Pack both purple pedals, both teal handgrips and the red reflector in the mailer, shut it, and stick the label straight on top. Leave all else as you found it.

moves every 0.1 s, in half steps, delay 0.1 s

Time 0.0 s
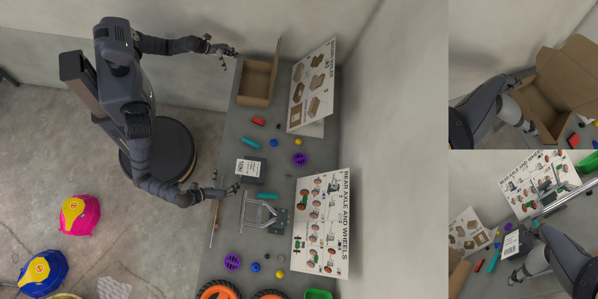C569 R502815338546535582586507449096t515488623i521606624m504606625r487607622l472604602e399840344 L509803488564555446444485419096t515512623i521394624m504394625r487393622l472396602e420829532

hold
R500496500 L500496500
R500486500e500486500 L500486500e500486500
R500474500e498472501 L500474500e497472500
R500462500e500462500 L500462500e498462501
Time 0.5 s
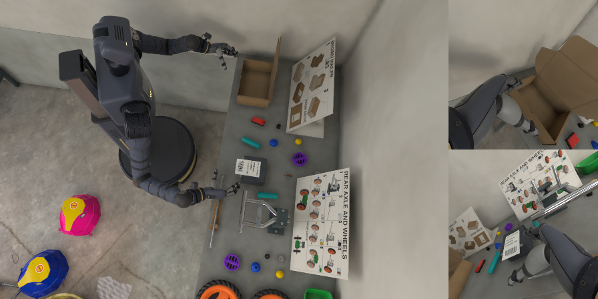C569 R502812338546535582586507449096t515488623i521606624m504606625r487607622l472604602e399839344 L509800488564555446444485419096t515512623i521394624m504394625r487393622l472396602e420828532

R498452501e502458496 L498454501e504458499
R500448500e503458495 L500450500e507456499
R500456500e502460499 L500454500e504458499
R500462500e500460500 L500460500e500460500
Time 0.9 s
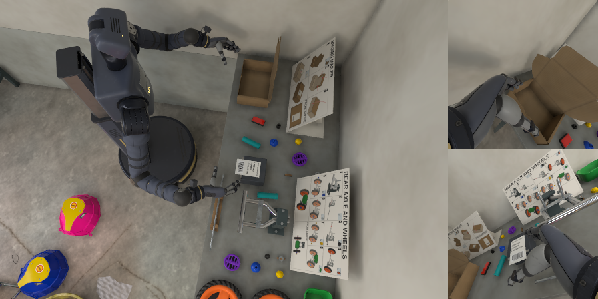C569 R502803338546535582586507449096t515488623i521606624m504606625r487607622l472604602e400830344 L509792488564555446444485419096t515512623i521394624m504394625r487393622l472396602e421819532

R500462500e498460501 L500460500e500460500
R500460500e500460500 L500460500e500460500
R500460500e500460500 L500460500e500460500
R500460500e500460500 L500462500e498460501
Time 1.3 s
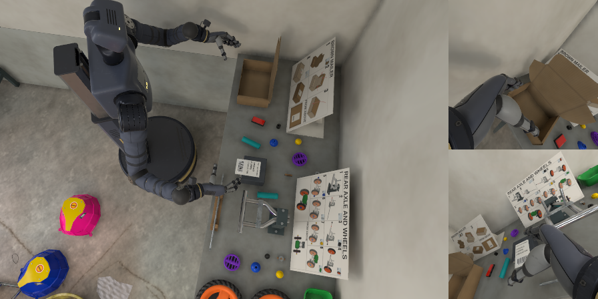C569 R502794338546535582586507449096t515488623i521606624m504606625r487607622l472604602e400821343 L509782488564555446444485419096t515512623i521394624m504394625r487393622l472396602e421809532

R500458500e500460500 L500460500e500460500
R498458501e500460500 L498458501e500460500
R500462500e498460501 L498460501e499460498
R500462500e498460501 L500460500e498460501
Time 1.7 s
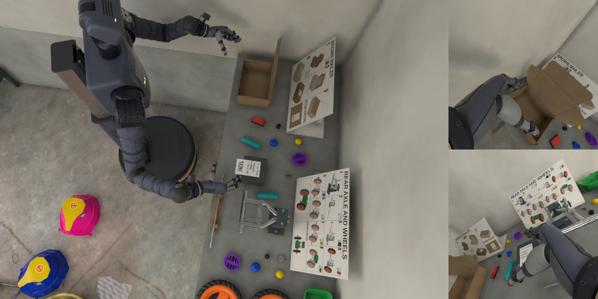C569 R502784338546535582586507449096t515488623i521606624m504606625r487607622l472604602e400812343 L509772488564555446444485419096t515512623i521394624m504394625r487393622l472396602e421801532

R500464500e500460503 L500464500e497460500
R500472500e496462508 L500472500e490464501
R500486500 L500486500e492480499
hold
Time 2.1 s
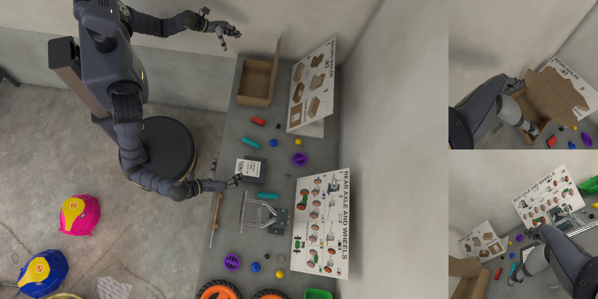C569 R502777338546535582586507449096t515488623i521606624m504606625r487607622l472604602e399803344 L509765488564555446444485419096t515512623i521394624m504394625r487393622l472396602e420792532

hold
hold
hold
hold
B500500498
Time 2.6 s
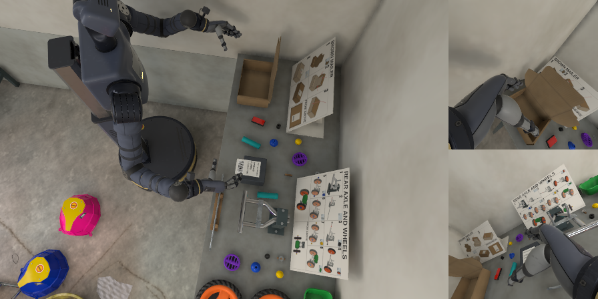C569 R502777338546535582586507449096t515488623i521606624m504606625r487607622l472604602e399802344 L509766488564555446444485419096t515512623i521394624m504394625r487393622l472396602e420791532

B500500491
B500500482
B500500473
R497500497 L500500497 B500500465
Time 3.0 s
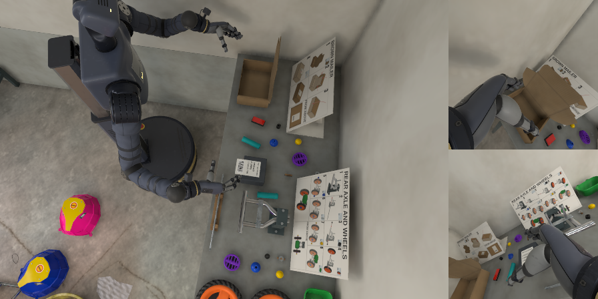C569 R500777336547535581585507447096t515488623i521606624m504606625r487607622l472604602e397802344 L510765486563555445442485420096t515512623i521394624m504394625r487393622l472396602e423791531

B500500457
B500500450
B500500443
B500500437
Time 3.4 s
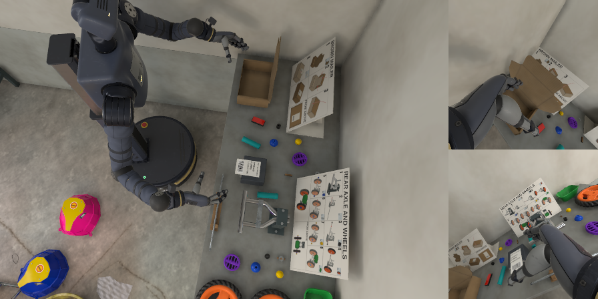C569 R486777321558535574577507436096t515488623i521606624m504606625r487607622l472604602e385802343 L516766468555555437432485428096t515512623i521394624m504394625r487393622l472396602e435792525

R499500498 L500498497 B500500432
B500500428
B500500424
R498498501 B500500421
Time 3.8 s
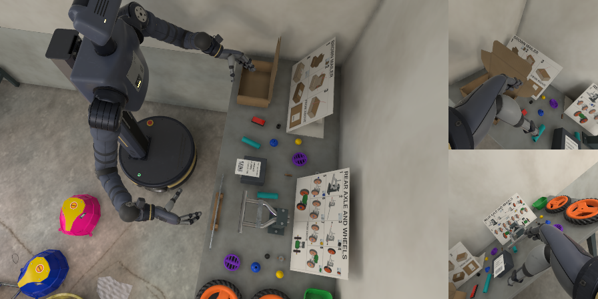C569 R461777301572535560562507422096t515488623i521606624m504606625r487607622l472604602e367802344 L521765439541555427419485444096t515512623i521394624m504394625r487393622l472396602e453791511

B500500420
B500500419
B500500419
B500500420
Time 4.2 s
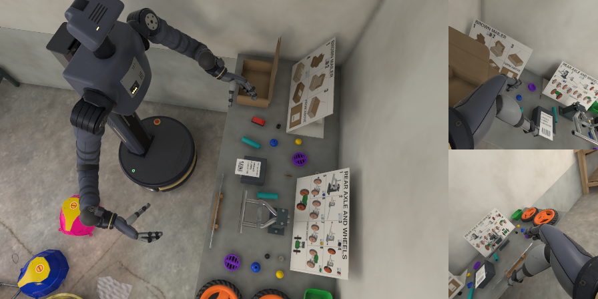C569 R431777287583535544544507411096t515488623i521606624m504606625r487607622l472604602e346802350 L519765409524555420409485462096t515512623i521394624m504394625r487393622l472396602e470791491

B500500423
R500500500 B500500426
B500500430
B500500435
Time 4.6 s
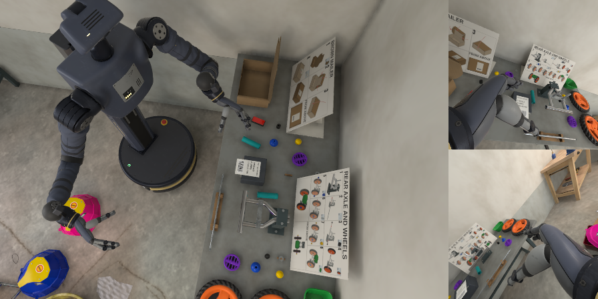C569 R391777279591535520519507402096t515488623i521606624m504606625r487607622l472604602e328802360 L508765373502555417402485488096t515512623i521394624m504394625r487393622l472396602e482791469

B500500441
B500500447
L501500502 B500500454
B500500461
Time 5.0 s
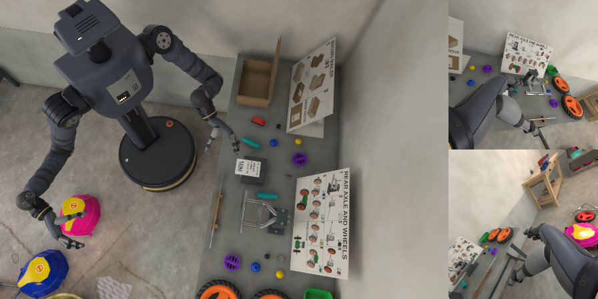C569 R362777280594535503500507400096t515488623i521606624m504606625r487607622l472604602e315802372 L495765350486555418401485506096t515512623i521394624m504394625r487393622l472396602e487791449

R503498500 B500500470
L501500502 B500500478
R503500500 L503500503 B500500487
R503500500 B501500495
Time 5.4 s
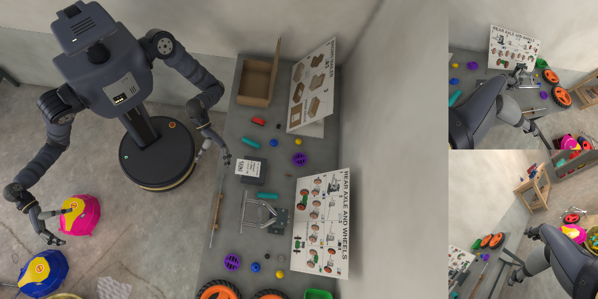C569 R349777282593535494491507401096t515488623i521606624m504606625r487607622l472604602e310802378 L487765340479555419402485515096t515512623i521394624m504394625r487393622l472396602e488791439

B508500500
B521500501
B534500500
B545500500
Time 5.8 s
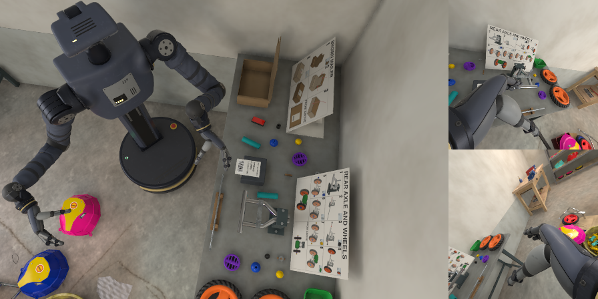C569 R349777281593535492489506401096t515488623i521606624m504606625r487607622l472604602e312802375 L487765337478555419402486517096t515512623i521394624m504394625r487393622l472396602e491791435

B554500500
L502502499 B559500500
B560500500
B558500500
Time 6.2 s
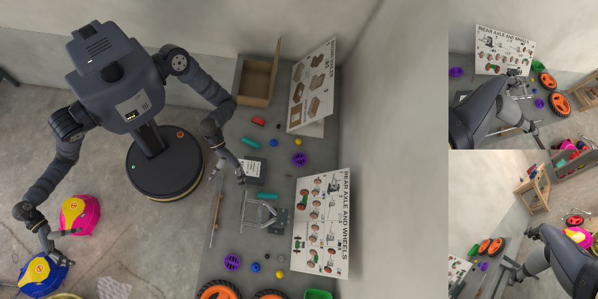C569 R363777262593535492489507401096t515488623i521606624m504606625r487607622l472604602e326802358 L502765318478555420403485517096t515512623i521394624m504394625r487393622l472396602e505791417

B553500500
B544500500
B533500500
B520500500
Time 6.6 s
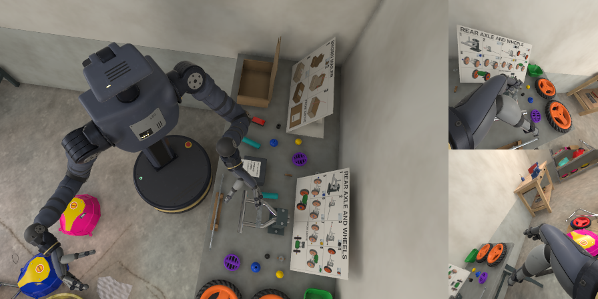C569 R378778243593536493489507401096t515488623i521606624m504606625r487607622l472604602e340802339 L517766299477555420403485517096t515512623i521394624m504394625r487393622l472396602e519792399

hold
hold
R503488500499504508500 L505502512501504492500t500499500i500501500m500502500r500502500l500501501 B500500500
R512480490503508519500 L518514519503508485500t500490501i500510501m500510500r500510500l500507504
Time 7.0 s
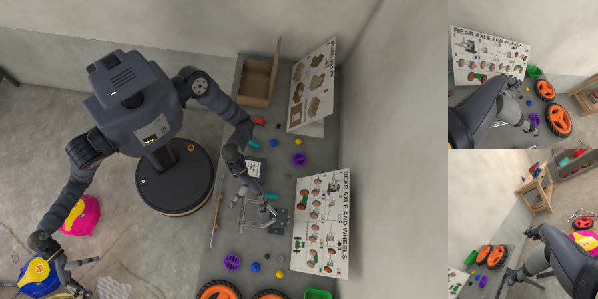C569 R381777239593535493489507401096t515488623i521606624m504606625r487607622l472604602e343802335 L520766295477555420403485517096t515512623i521394624m504394625r487393622l472396602e522792395

R526476481504514533500 L537536529505514475500t500489501i500513501m500512500r500512500l500508504
R533472477506518544500 L548552544506520464500t500485501i500514501m500512500r500512500l501508504
R533466477505520549500 L548556559506524455500t500487500i500512500m500512500r500512500l501509504
R533466477505520549500 L544556565508526451500t500495500i500502500m500501500r500507500e523448641
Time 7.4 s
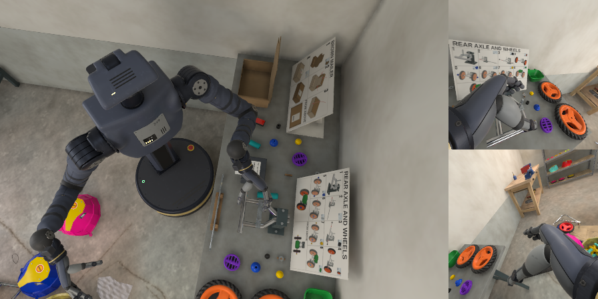C569 R385773235581556486478506403096t515488623i521606624m504606625r487607622l472604602e336797327 L527773302481562424404503527079t515500624i521408626m504406625r488405622l472404606e526790411

R526476481504516539500 L540556568510528450500t500485500i500507500m500505500r500506500l500507502e519432636
R515486484502512527500 L534558571510528450500t500499500i500500499m500501500e507428628
R508494494500506513500 L524556574507528449500t500486499i500508500m500505500e494430613
L514556578507528449500t500504500i500500499m500503500e484436598
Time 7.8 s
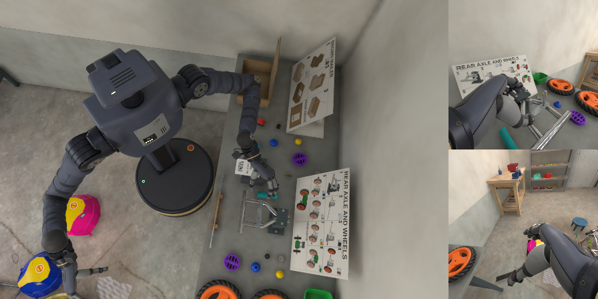C569 R390769230559578479465501406096t515488623i521606624m504606625r487607622l472604602e329785309 L536786317492573432419535547058t515487625i521416625m504412625r488414622l473413609e530776441

R500500500500500500500 L499556579508528451500i500500501m500503500e469450587
L488554581508528451500i500498500e452466580
L475546582508526451500e434482577
L464534578509524455500e421494570
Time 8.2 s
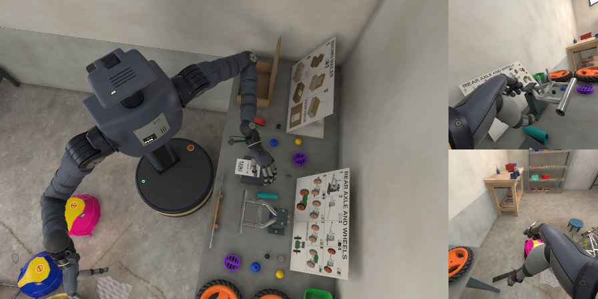C569 R390768230558579478465500407096t515488623i521606624m504606625r487607622l472604602e329785308 L537798335507577436450558565060t515490625i521416626m504415625r488415622l472413609e523765461

L467520560507518465500e429500552
R498500501 L477514538503512479500e449502530
L489508515502506490500e475502514
hold
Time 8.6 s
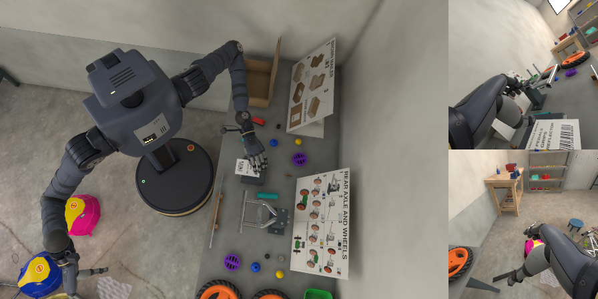C569 R390768231558579478465500406096t515488623i521606624m504606625r487607622l472604602e329785308 L531803348518576438477565573060t515491625i521416625m504416625r488415622l472413609e508764473

hold
hold
hold
B500500504
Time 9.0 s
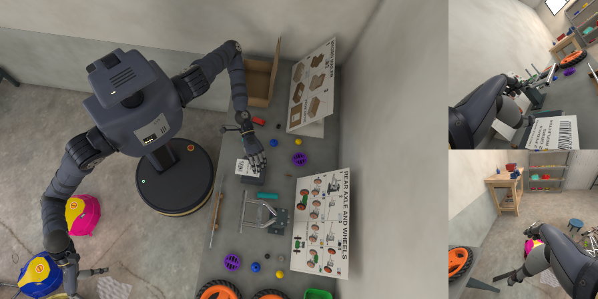C569 R390769230558579478465500406096t515488623i521606624m504606625r487607622l472604602e329785309 L531804349519577438478564573060t515491625i521416625m504416625r488415622l472413609e508764473

B500500510
B500500518
L501500502 B500500526
R503500500 B500500533
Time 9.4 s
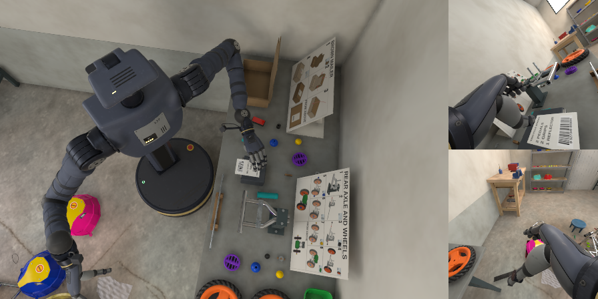C569 R393769230558579479466500406096t515488623i521606624m504606625r487607622l472604602e331785306 L532804351520577439477564573060t515491625i521416625m504416625r488415622l472413609e505764476

L500500503 B500500540
B500500546
B500500552
L501500502 B500500557
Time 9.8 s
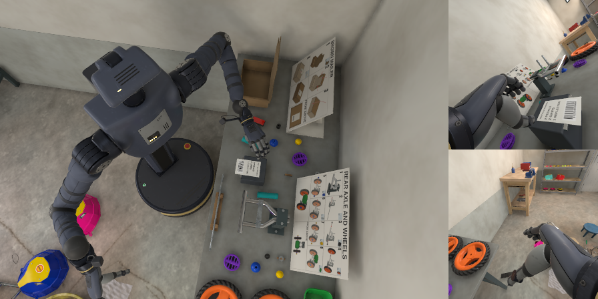C569 R413769228560579487479500402096t515488623i521606624m504606625r487607622l472604602e341785297 L535804366528577442468564569060t515491625i521416625m504416625r488415622l472413609e494764486

R501498502 B500500562
B500500567
B500500571
B500500575
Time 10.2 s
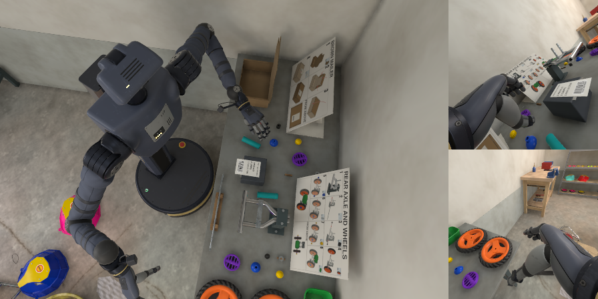C569 R439768230562579497495500400096t515488623i521606624m504606625r487607622l472604602e360784284 L537804386537577447457564563060t515491625i521416625m504416625r488415622l472413609e474764499

R502500499 B500500578
B500500580
L500500500500498500500 B500500581
B500500582
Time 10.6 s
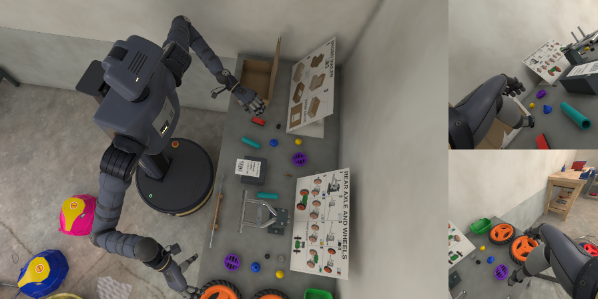C569 R480769242560579513521500402096t515488623i521606624m504606625r487607622l472604602e386784274 L534804419549577458442564550060t515491625i521416625m504416625r488415622l472413609e446764510

R498500501 B500500583
B500500582
B500500581
B500500579
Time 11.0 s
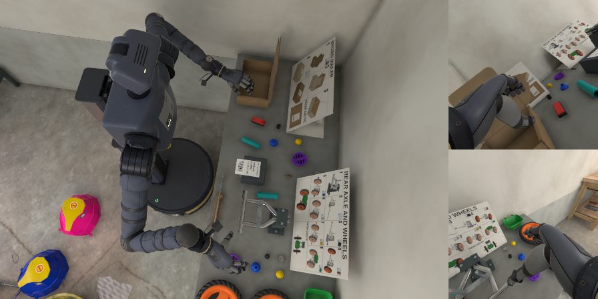C569 R515769263555579528545500411096t515488623i521606624m504606625r487607622l472604602e416784271 L522804447558577473431564533060t515491625i521416625m504416625r488415622l472413609e414764514

B500500577
B500500574
B500500570
B500500566
